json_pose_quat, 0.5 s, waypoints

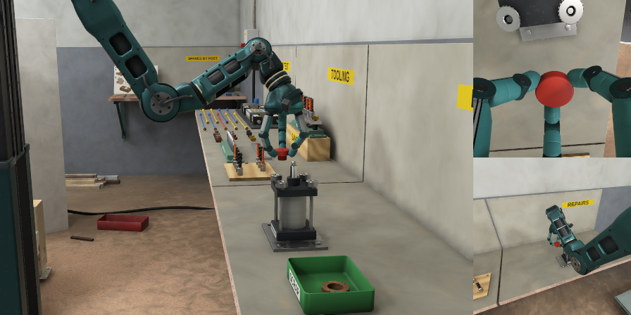R 545 -20 187, 0 0 -100, -74 67 0, 32, tips 0 -22 151, 23 13 151, -21 12 152. Base. Camera 192 -1298 433, 18 96 -20, 98 -18 -1
{"arm": {"position": [0.545, -0.020, 0.187], "rotation": [0.001, -0.407, 0.913, 0.000], "gripper": 0.032, "thumb": [0.000, -0.022, 0.151], "index": [0.023, 0.013, 0.151], "middle": [-0.021, 0.012, 0.152]}, "base": [0.000, 0.000, 0.000]}

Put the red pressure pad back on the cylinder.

{"arm": {"position": [0.544, -0.115, 0.219], "rotation": [-0.001, -0.333, 0.943, 0.001], "gripper": 0.018, "thumb": [0.000, 0.002, 0.138], "index": [-0.008, -0.005, 0.132], "middle": [0.009, -0.006, 0.131]}}
